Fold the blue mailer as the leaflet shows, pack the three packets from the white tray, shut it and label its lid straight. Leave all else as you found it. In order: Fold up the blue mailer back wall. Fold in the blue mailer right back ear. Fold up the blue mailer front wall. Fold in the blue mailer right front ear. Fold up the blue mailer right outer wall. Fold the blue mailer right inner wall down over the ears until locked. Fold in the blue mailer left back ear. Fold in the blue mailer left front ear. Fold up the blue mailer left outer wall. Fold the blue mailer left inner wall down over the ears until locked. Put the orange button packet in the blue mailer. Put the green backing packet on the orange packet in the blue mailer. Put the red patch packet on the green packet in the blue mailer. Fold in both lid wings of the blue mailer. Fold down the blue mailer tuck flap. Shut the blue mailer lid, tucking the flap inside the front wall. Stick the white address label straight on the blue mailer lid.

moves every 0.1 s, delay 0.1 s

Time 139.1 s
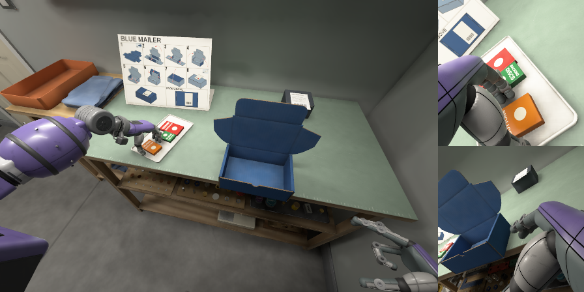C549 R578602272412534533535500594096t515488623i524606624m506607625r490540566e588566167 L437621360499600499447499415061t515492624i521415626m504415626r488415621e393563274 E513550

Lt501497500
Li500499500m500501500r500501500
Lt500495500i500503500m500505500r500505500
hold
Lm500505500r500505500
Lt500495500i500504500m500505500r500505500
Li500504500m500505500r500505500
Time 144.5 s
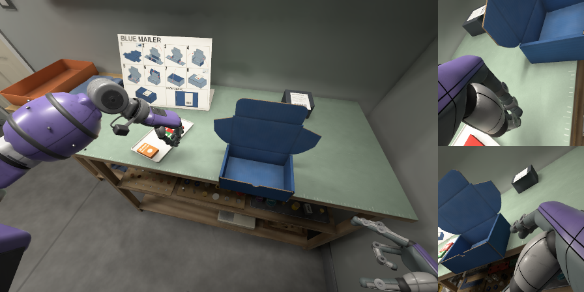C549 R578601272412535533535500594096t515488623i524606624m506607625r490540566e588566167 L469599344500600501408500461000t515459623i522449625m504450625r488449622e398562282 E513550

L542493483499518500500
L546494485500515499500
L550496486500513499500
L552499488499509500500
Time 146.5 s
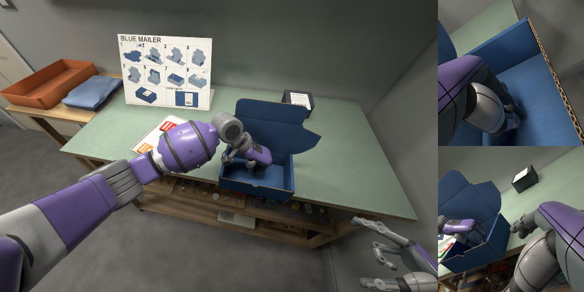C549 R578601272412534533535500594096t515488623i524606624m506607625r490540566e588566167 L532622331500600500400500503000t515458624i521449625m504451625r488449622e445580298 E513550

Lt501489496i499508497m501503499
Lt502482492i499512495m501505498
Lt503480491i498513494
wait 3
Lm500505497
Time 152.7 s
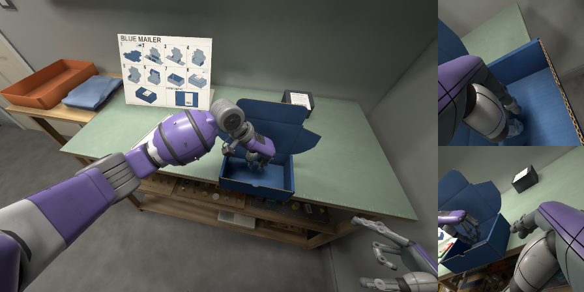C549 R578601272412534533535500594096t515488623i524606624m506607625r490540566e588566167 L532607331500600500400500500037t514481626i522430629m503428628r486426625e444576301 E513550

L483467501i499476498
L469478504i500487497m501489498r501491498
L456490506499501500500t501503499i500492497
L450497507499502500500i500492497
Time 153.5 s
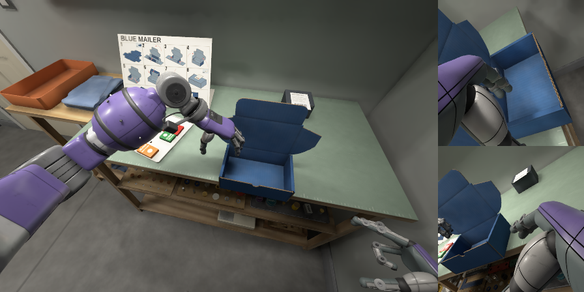C549 R578601272412534533535500594096t515488623i524606624m506607625r490540566e588566167 L498596335500600500400500502085t515503624i521402626m504404626r488403622e418569296 E513550

L449499510500504501500
L450500512500506501500
L451501514499507500500
L452503516499509500500
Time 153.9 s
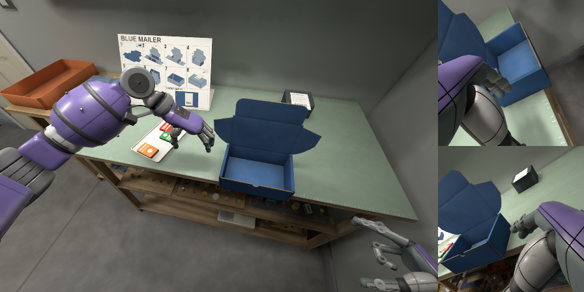C549 R578601272412534533535500594096t515488623i524606624m506607625r490540566e588566167 L476596340501600500401501510085t515503624i521403626m504404626r488403622e407564291 E513550

L451504518500510501500e489486500
L452504519500511501500
L452504519500512501500
L454504519500512500500
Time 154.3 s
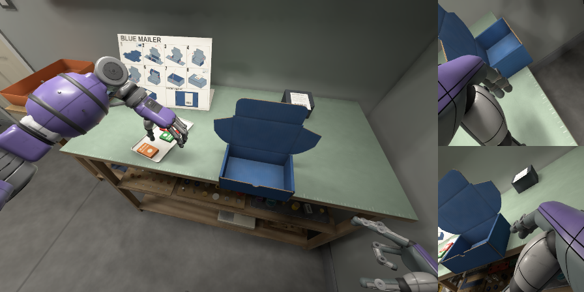C549 R578601272412534533535500594096t515488623i524606624m506607625r490540566e588566167 L455598348500600500404500526085t515504624i521403626m504404626r488403622e404559292 E513550

L453505520500512500500
L456511518500511501500
L463518516500510502500
L476529510500506501500
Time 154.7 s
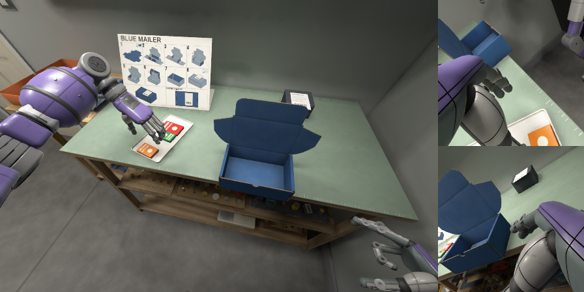C549 R578601272412535533535500594096t515488623i524606624m506607625r490540566e588566167 L436602355501600500409501542085t515504624i521403626m504404626r488403622e408556297 E513550

L489535505500503501500
L497526501
hold
L501501500501500501500
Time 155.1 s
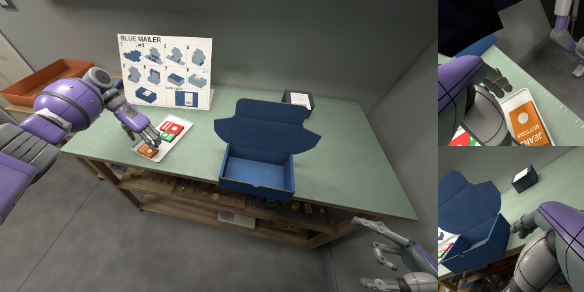C549 R578601272412535533535500594096t515488623i524606624m506607625r490540566e588566167 L433612356500600499410501544085t515504624i521403626m504404626r488403622e412558299 E513550

hold
hold
hold
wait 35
L499510500500501500500
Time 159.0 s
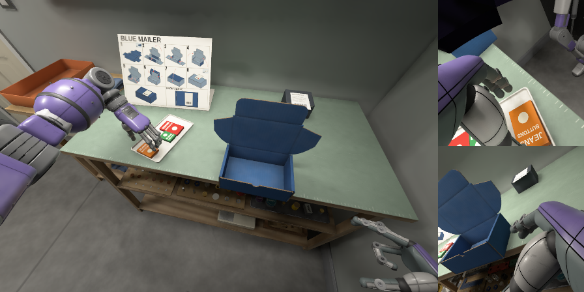C549 R578601272412534533535500594096t515488623i524606624m506607625r490540566e588566167 L434612356500600500410500544085t515504624i521403626m504404626r488403622e411558299 E513550

L498518499500502500500
L499519499500502500500
L499516500
L500514500
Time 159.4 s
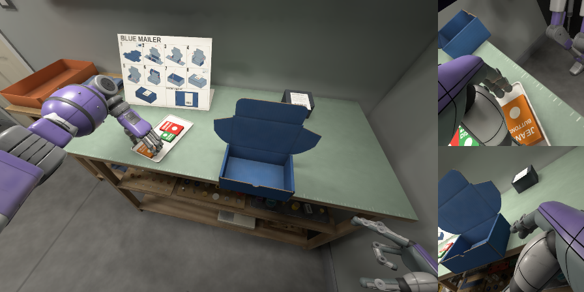C549 R578601272412535533535500594096t515488623i524606624m506607625r490540566e588566167 L433619356500600500411500546085t515504624i521403626m504404626r488403622e414560300 E513550

L500512500
L500507500
hold
L500502500m499499500
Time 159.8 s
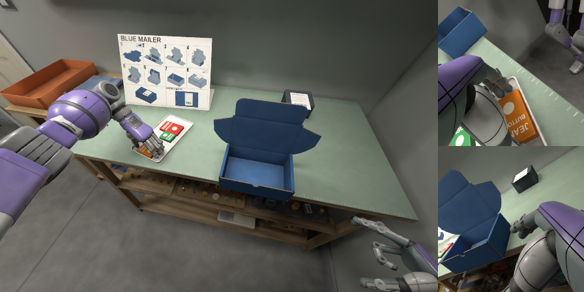C549 R578601272412534533535500594096t515488623i524606624m506607625r490540566e588566167 L433622356501600500411501546085t515504624i521403626m504403625r488403622e416561300 E513550

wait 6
Lm499499501
hold
Lt500494501i500504500m500505501r500504500
Lt500494500m500505500
Li500504500r500504500
Lt499496500i500504500m500505500r500505500
Lt499495500m500505500
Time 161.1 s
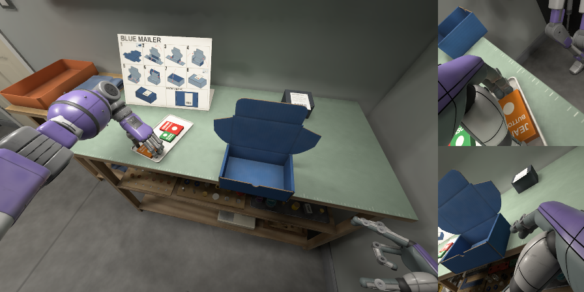C549 R578601272412534533535500594096t515488623i524606624m506607625r490540566e588566167 L433622356501600500411500546077t516499624i521407626m504406625r488407622e415561300 E513550

Lt500494500i500504499m500505500r500505500
Lt500495500i500503500m500505501r500505500
Lt500495500i500504500m500505501r500505500
Lt500499500i500506500m500505500r500505500
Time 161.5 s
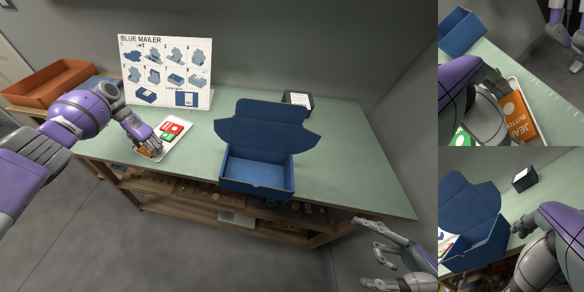C549 R578601272412534533535500594096t515488623i524606624m506607625r490540566e588566167 L433622356500600500411500546069t515495624i521411625m504410625r488413622e415561300 E513550

Li501500500m500505500r500499500
Li500499500m500505500
Lm500505500
Lt500494500i500503500m500501500r500501500
Lt500486500i500508500m500504500
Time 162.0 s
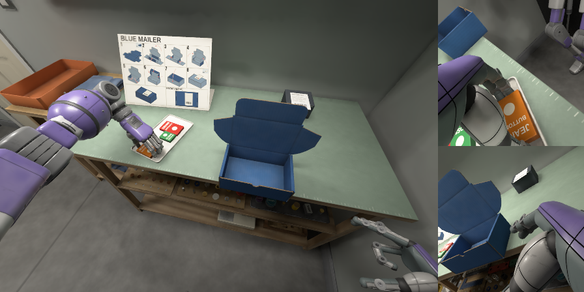C549 R578601272412534533535500594096t515488623i524606624m506607625r490540566e588566167 L433622356500600500411500546066t515494624i521413625m504412625r488413622e415561300 E513550

Lt501478499i500513500m500506500r500503500
Lt501476499i499513500m500507500r500503500
Lt501476498i499514499m500508499
Lr500503500
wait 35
Lt500477498m500508500r501503500
hold
hold
L500486500
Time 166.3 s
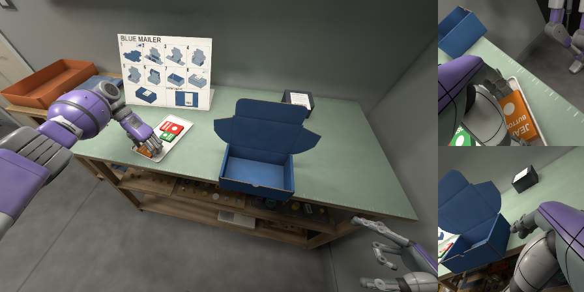C549 R578601272412534533535500594096t515488623i524606624m506607625r490540566e588566167 L433622356500600500411500546065t515493625i521414625m504413625r487414622e415561300 E513550

L501470500
L507462497500497500500
L517465493500493500500e481494489
L530474488500488500500e480499484
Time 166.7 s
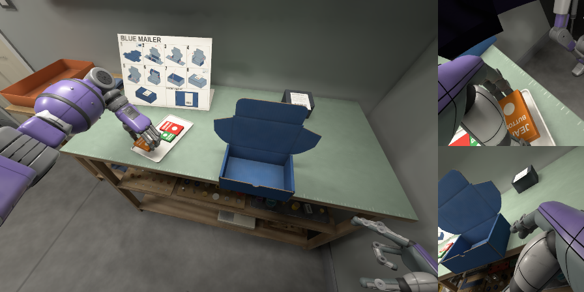C549 R578601272412534533535500594096t515488623i524606624m506607625r490540566e588566167 L437608355500600500409499542065t515493625i521414625m504413625r487414622e409558297 E513550

L541483484500484500500
L547488481499482499500
L548488480499481499500
L550488480500481499500
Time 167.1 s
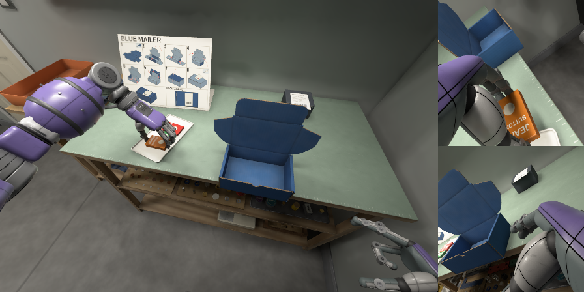C549 R578602272412534533535500594096t515488623i524606624m506607625r490540566e588566167 L456602347499600500402499518065t515493625i521414625m504413625r487414622e403561289 E513550

L549488481500482499500
L549490482500484499500
L550492483500486499500
L550494486500489499500
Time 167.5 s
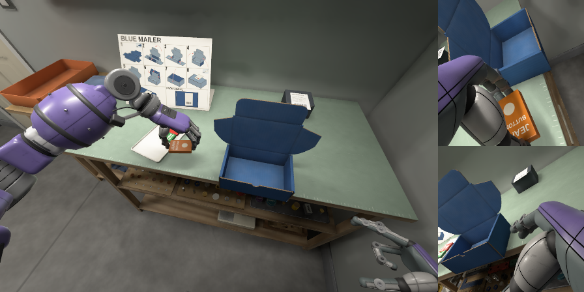C549 R578602272412534533535500594096t515488623i524606624m506607625r490540566e588566167 L477597339499600500400499493065t515493625i521414625m504413625r487414622e404564289 E513550

L551496488500493499500
L552499490500498499500
L553500491500502499500
L552502492500504500500
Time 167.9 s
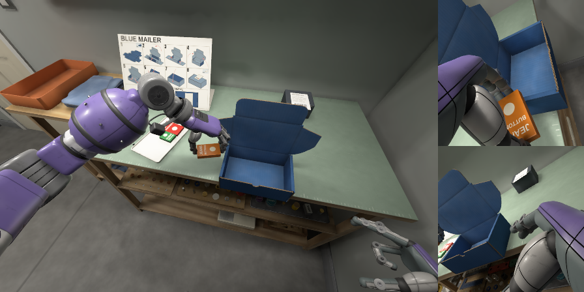C549 R578602272412535533535500594096t515488623i524606624m506607625r490540566e588566167 L500596335500600500401500489065t515493625i521414625m504413625r487414622e417570295 E513550

L553502492500504500500
L553502492500504499500
L551504493500504499500
L544513494501504500500
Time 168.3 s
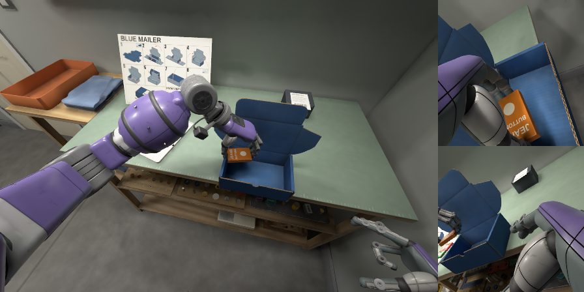C549 R578602272412535533535500594096t515488623i524606624m506607625r490540566e588566167 L522598332500600499400500495065t515493625i521414625m504413625r487414622e436573302 E513550

L535522496501504500500
L520531498500504499500
L508537500500504499500
L501538501
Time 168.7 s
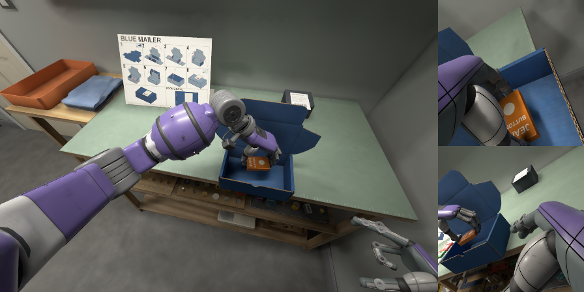C549 R578602272412535533535500594096t515488623i524606624m506607625r490540566e588566167 L533610331500600499400500501065t515493625i521414625m504413625r487414622e445577301 E513550

L499535501501502500500
L499527501
L500516501
L500508500
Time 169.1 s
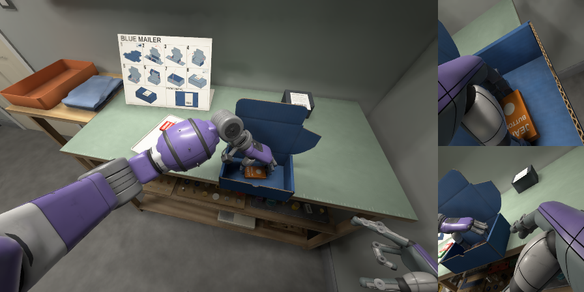C549 R578602272412535533535500594096t515488623i524606624m506607625r490540566e588566167 L532622332500600500400500503065t515493625i521414625m504413625r487414622e445580298 E513550

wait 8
L500501500t500482499i500510500m500506499r500502500
Lt500494500i500503500m500502500r500501500
Lt500501500i500499500m500499500r500499500
Lt500501500i500499500m500498500r500498500
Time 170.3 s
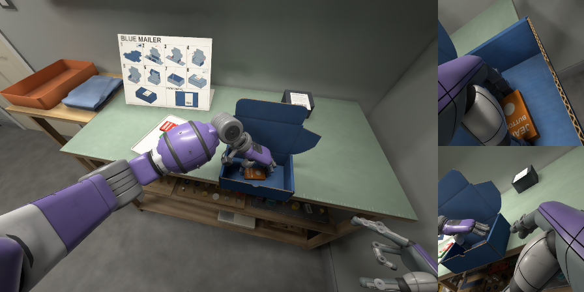C549 R578602272412534533535500594096t515488623i524606624m506607625r490540566e588566167 L533622332500600500400500503067t515495624i521413625m504413625r487414622e445580297 E513550

Lt500501500i500498500m500497500r500497500
Lt500501500i500497500m500497500r500497500
Lt500505500i500494500m500493500r500493500
Lt500506500i500494500m500491500r500493500
Lt500504500m500491500
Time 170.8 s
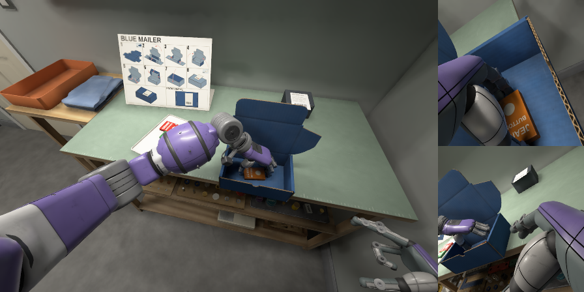C549 R578602272412534533535500594096t515488623i524606624m506607625r490540566e588566167 L532622332500600500400500503078t515500624i521407625m504408625r487407622e445580297 E513550

hold
Lm500496501
hold
Lm500499501
hold
Lm501500500
hold
Lm500501500
hold
Lm500502500
hold
Lm500503500
hold
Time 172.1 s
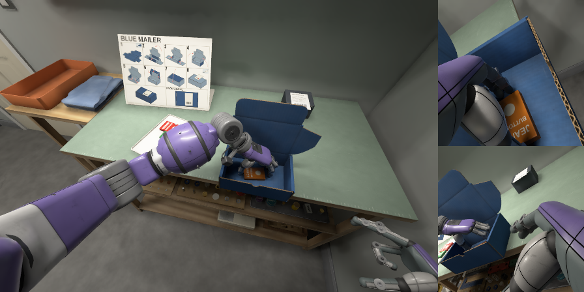C549 R578602272412534533535500594096t515488623i524606624m506607625r490540566e588566167 L533622331500600500400500503081t515501624i521406625m504405625r487405622e445580297 E513550

Lm500503500
Lm500503500
Lm500503500
Lm500503500
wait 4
Lm500502501
hold
hold
hold
Lm500501500
hold
hold
hold
Lm500501500
Lm500501500
Lm501500500
Lm500500501
Lm500500501
hold
hold
Lm500500499
hold
hold
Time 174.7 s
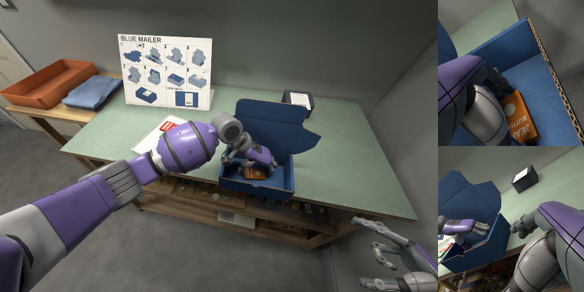C549 R578602272412534533535500594096t515488623i524606624m506607625r490540566e588566167 L532622332500600500400500503081t515501624i521406625m504405625r487405622e445580297 E513550

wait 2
Lm500500501
L500499500t500499500i500502500m500502501r500501500
L500487499t500495500i500505500m500506501r500504500
L500471499500498500500m500505500
L500460499500497500500t500495500i500505500m500505500r500504500e496487512
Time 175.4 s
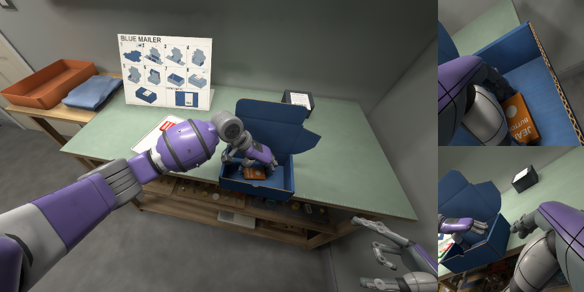C549 R578602272412534533535500594096t515488623i524606624m506607625r490540566e588566167 L532617331500600501400500502073t515498624i521410625m504410626r487408622e445579299 E513550

L499459499499497500500t500499500i500501500m500500499r500504500
L492462500499497500500t500493500i500504500m500502499
L482467502500497500500t500498500i500501500m500501500
L468477504500497500500t500493500i500505500m500503500
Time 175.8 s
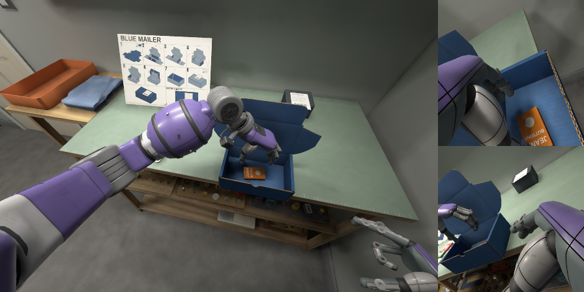C549 R578601272412534533535500594096t515488623i524606624m506607625r490540566e588566167 L529600331500600500400500497065t515493625i521413625m504412625r487412622e441573303 E513550

L455488506500496500500t500501500i500499500m500501501
L448496507499496500500i500499500
L448498508499496500500
L447498508500495501500
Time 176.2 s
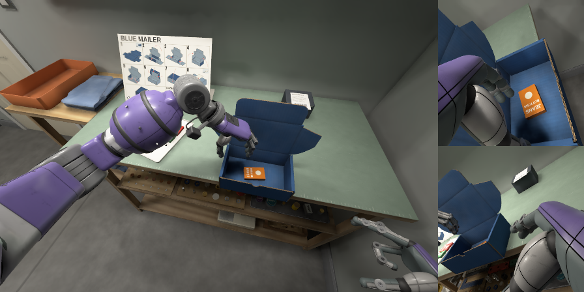C549 R578601272412534533535500594096t515488623i524606624m506607625r490540566e588566167 L508596334501600500400501491065t515493625i521413625m504413626r487412622e423571298 E513550

L447498508500495501500
L450499510499491500500
L458499511499486500500
L466500512500483501500
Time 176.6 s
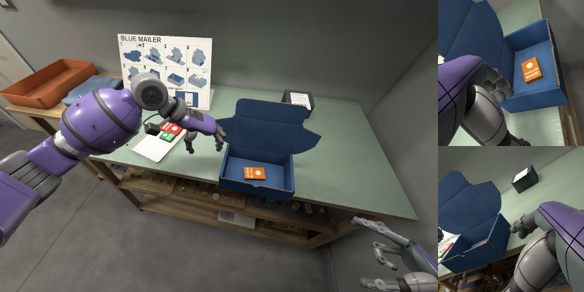C549 R578601272412534533535500594096t515488623i524606624m506607625r490540566e588566167 L487596338500600500403500477065t515493625i521413625m504413626r487412622e407566290 E513550

L475500512500482501500
L481501512500481500500
L485501511500481500500
L487501511500481500500
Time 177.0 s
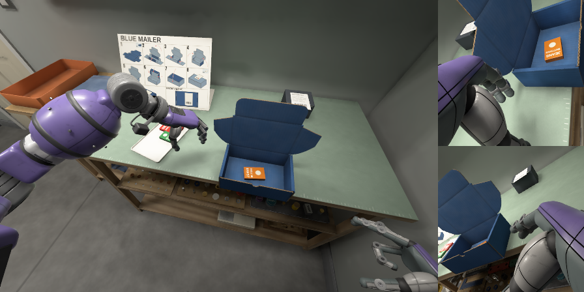C549 R578601272412534533535500594096t515488623i524606624m506607625r490540566e588566167 L478596343500600500413500451065t515493625i521413625m504413626r487412622e401564285 E513550

L489501510500481500500
L491501510500481501500
L491501510500481501500
L492501510501482500500
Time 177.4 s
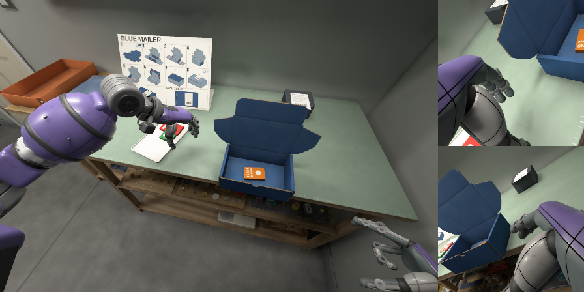C549 R578601272412534533535500594096t515488623i524606624m506607625r490540566e588566167 L473596347500600499430499429065t515493625i521413625m504413626r487412622e400565284 E513550

L492501510501481500500
L492502510500481500500
L492502510500481500500
L492501510500482500500
